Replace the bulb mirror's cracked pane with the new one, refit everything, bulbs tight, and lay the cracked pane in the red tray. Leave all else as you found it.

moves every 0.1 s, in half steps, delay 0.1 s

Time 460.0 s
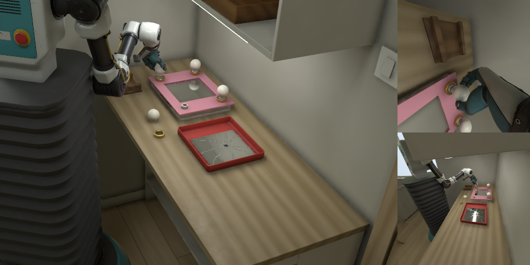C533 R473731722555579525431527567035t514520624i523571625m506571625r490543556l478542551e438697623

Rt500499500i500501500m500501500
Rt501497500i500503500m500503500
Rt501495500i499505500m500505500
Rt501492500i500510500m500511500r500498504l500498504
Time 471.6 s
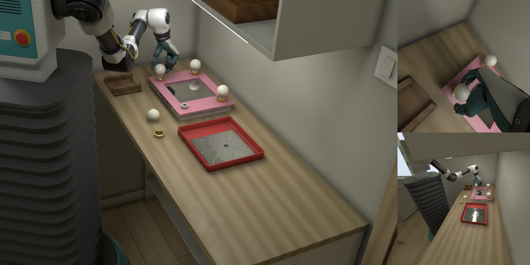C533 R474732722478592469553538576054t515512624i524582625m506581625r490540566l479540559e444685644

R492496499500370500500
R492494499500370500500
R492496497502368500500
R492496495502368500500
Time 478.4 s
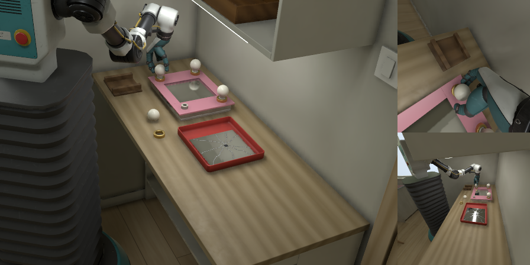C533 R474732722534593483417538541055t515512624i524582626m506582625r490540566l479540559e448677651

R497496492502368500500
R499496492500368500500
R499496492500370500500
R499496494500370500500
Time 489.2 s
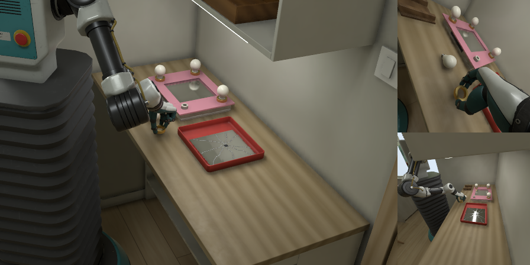C533 R479743635500600501549499587034t515522624i524571625m506571625r491540559l479540554e466668538

hold
Rr499501499l500501498
hold
R508492521498490500500
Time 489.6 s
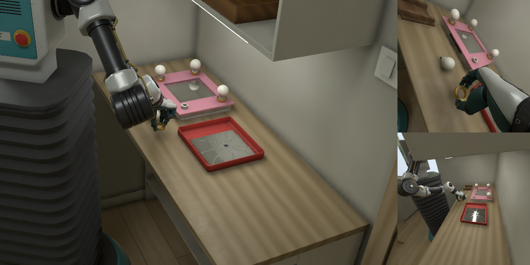C533 R479743634500600500549500587034t515522624i524571625m506571625r490541557l478541552e466667537

R530482551498474500500r500501499
R547474579500458500500
R554472587500452500500
R554470589500452500500r500502499
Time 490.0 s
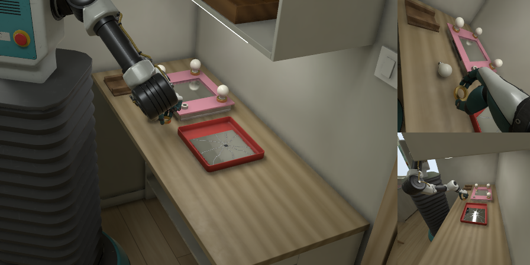C533 R486739646500600500527500596034t515522624i524571625m506571625r490541557l478542551e486659549

R552470589500452500500
R549472583500456500500
R547476579500458500500
R540486566500464500500
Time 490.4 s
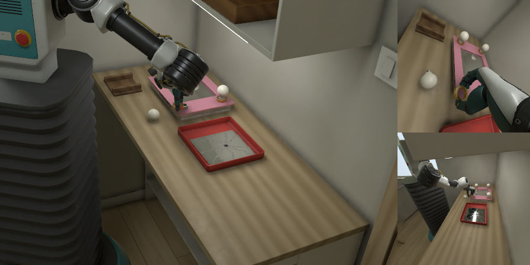C533 R496734662500600500498500600034t515522624i524571625m506571625r490543556l478542551e500652565

R526506547500474500500
R512518525500486500500
R501516508500494500500
hold
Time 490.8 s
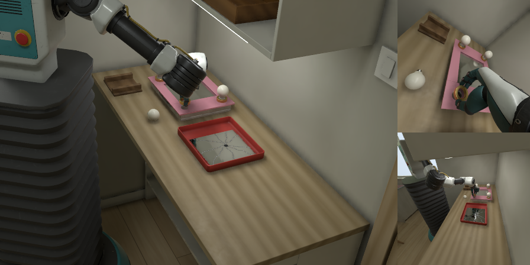C533 R500736669500600500485500599034t515522624i524571625m506571625r490543556l478542551e497661570

hold
R498496502
hold
R498502502
R498512500
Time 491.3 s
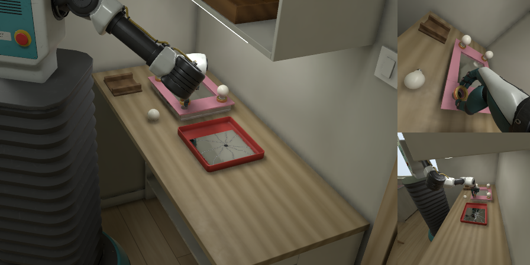C533 R500737669500600500485500599034t515522624i524571625m506571625r490543556l478542551e497662570

R496516500
R496514500
R498508500
hold
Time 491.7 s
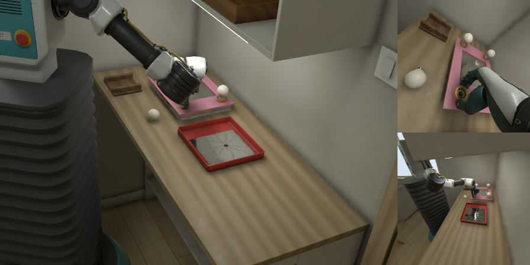C533 R500740669500600500485500599034t515522624i524571625m506571625r490543556l478542551e494666570

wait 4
R498496500
hold
Rt500517496
hold
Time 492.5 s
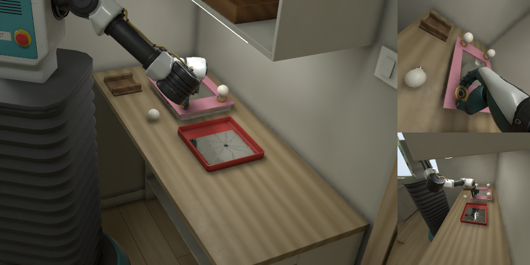C533 R500740668500600500485500599034t515522624i524571625m506571625r490543556l478542551e494666570

hold
R498502502t501520495i499490498m500490497
R498506502t502529491i498485496m499486495
R497506508t502530490m499485495
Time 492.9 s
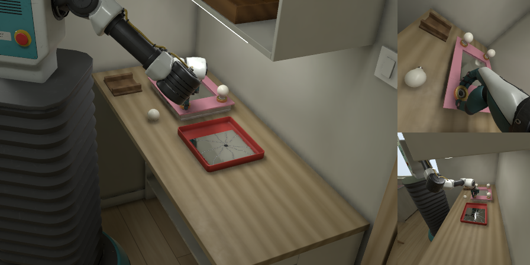C533 R500740669500600500485500599034t514522624i524571625m507571625r490543556l478542551e493667570

R496502518t503531490i498484496m499484495
R495498530m500485495
R494496540
R492496547i498490497m500491496
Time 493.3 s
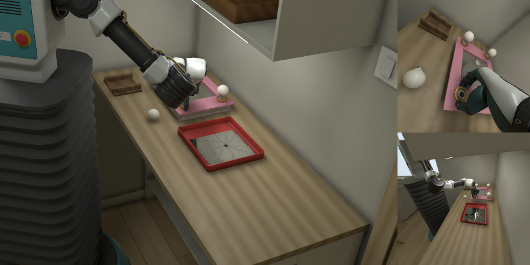C533 R500741670500600499485501599033t514517625i524566624m506566624r490543556l478542551e490672573

R491494553t504538489i498490497m500491496
R491494559
R493496558t503539489
R494494548t502536489i498489496m499490496
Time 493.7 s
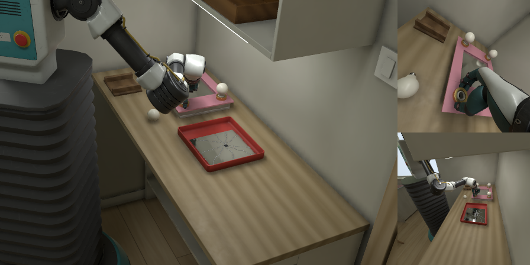C533 R499741678500600499485501599033t516516625i524565624m506564623r490543556l478542551e485680580

R492494543t502536490m499491496
R492494545
R492496547
R494496544
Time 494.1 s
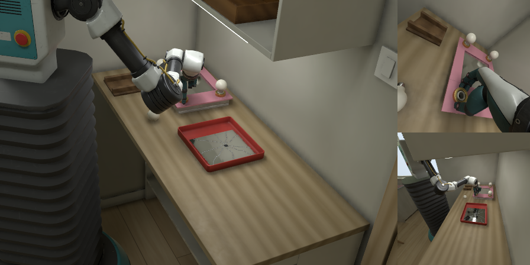C533 R498741685500600499485501599033t516516625i523564624m505564623r490543556l478542551e480685587

R495494538
hold
R497496514t500528494i499492498m500494498
R497496506t500509499i500497499m500498499
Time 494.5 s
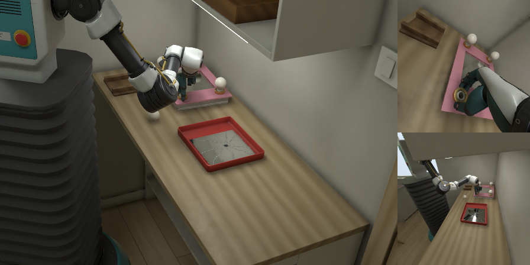C533 R497741689500600499485501599033t516516625i523565624m505564623r490543556l478542551e478687591

Rt500499500i500501500m500501500
Rt500496500i500503500m500503500
Rt500495499i500505500m500505500
Rt499488499i500519501m500519502r500498504l500500503
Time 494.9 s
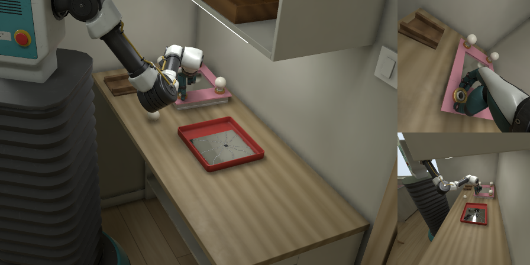C533 R497741690500600500485500599039t516512625i524567624m505566623r490543556l478542551e478686591

Rt499490499i500518501m501518502r500499504l500499503
Rt499496500m501514502r500498507l501498506
Rt499502500i500505500m501506500l500499503
Rt500504500r500500504l500500503
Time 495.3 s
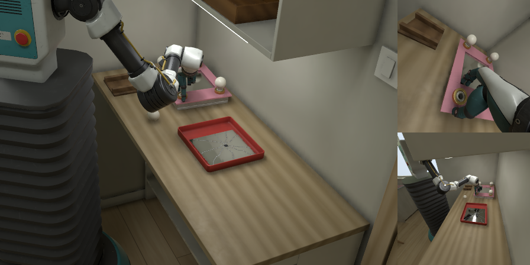C533 R497741690500600500485500599067t515503624i524585625m506585625r490541562l479540556e478687591

Rt500503500i500501500r500500502l500500502
Rr500500502
hold
Rr500500502l500500501
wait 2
R501492492l501499501
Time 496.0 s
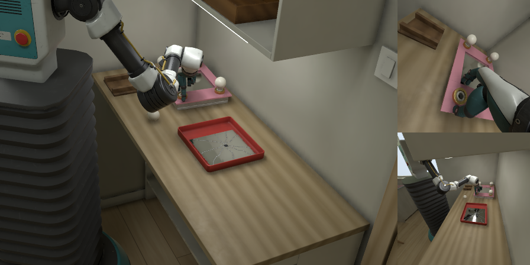C533 R497741690500600500485500599064t515507624i524586625m506586625r490541566l478540559e478686591

R501482486
R499466486
R495452489500504502500t500501500
R480454476497520512500
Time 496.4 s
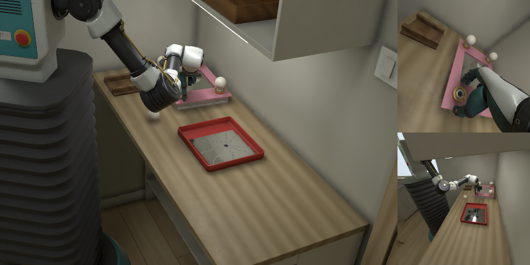C533 R497737688500600500485500599064t515507624i524586625m506586625r490541566l479539560e482683587

R462466458496540524500t500502500i500499500
R445488437497558534500t500501500
R436502426500568540500t500502500
R433510422504572543500t500501500m500499500
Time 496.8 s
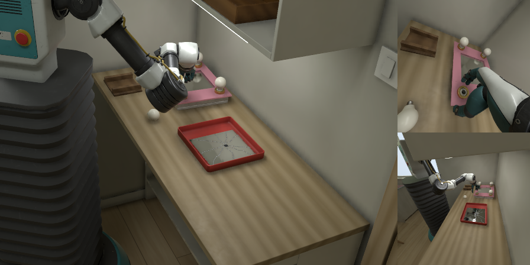C533 R490732679484599500513502599063t515508624i524586625m506586625r490541566l479539560e486676572

R431510419510572543500i500499500m500498500
R429512419516574544500
R425512417520574542500
R441510436517558532500
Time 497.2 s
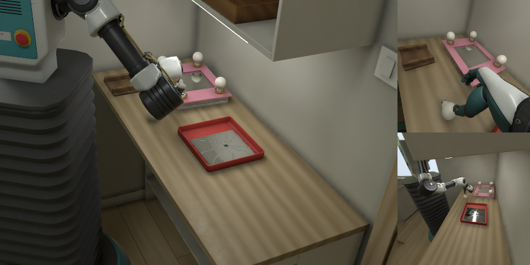C533 R476734664461590521557505582061t515509624i524585625m506585625r490541566l479539560e476673552

R469504467509530517500
hold
hold
hold
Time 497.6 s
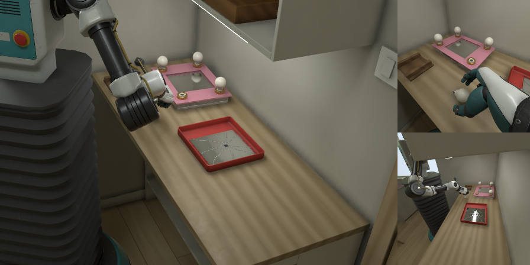C533 R470735658457584534571508570061t515509624i524585625m506584625r490541566l479539560e469674546

hold
hold
R496498502
R496500502
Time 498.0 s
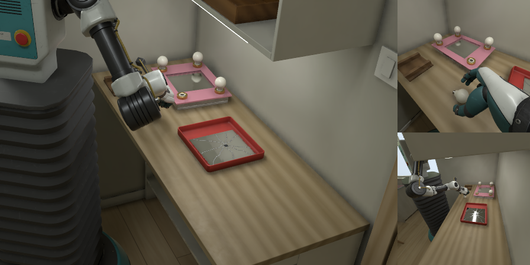C533 R470735658457584534571508570061t515509624i524585625m506584625r490541566l479539560e469674546

hold
hold
hold
R503516506500502500500
R507534511500504500500
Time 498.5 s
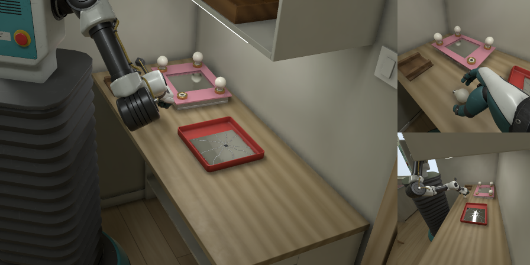C533 R470736658457584534571508570061t515509624i524585625m506584625r490541566l479539560e468675546

R505544511
R503544508
R500542504
R500538502
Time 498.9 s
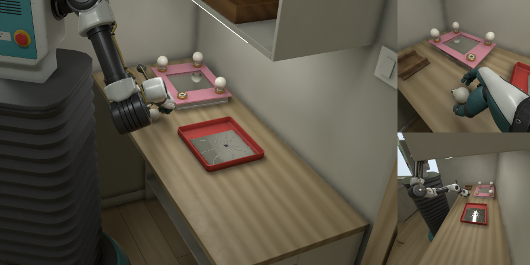C533 R472744659457583535572508569061t515509624i524585625m506584625r490541566l479539560e461681549

R498522502
R500508502
hold
Rt500506500i500494500m500494500
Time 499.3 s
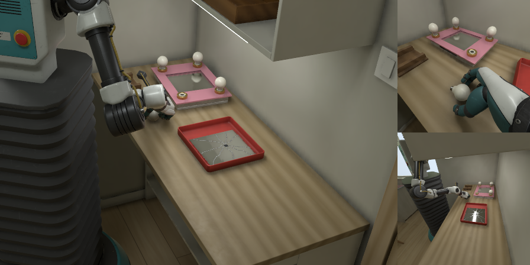C533 R472748659457583535572508569061t515509624i524585625m506584625r490541566l479539560e459683550

Rt500512500i500488500m500488500
R498498502t500512500i500488500m500488500
Rt500511500i500489500m500489500
Rt500508500i500495500m500499500
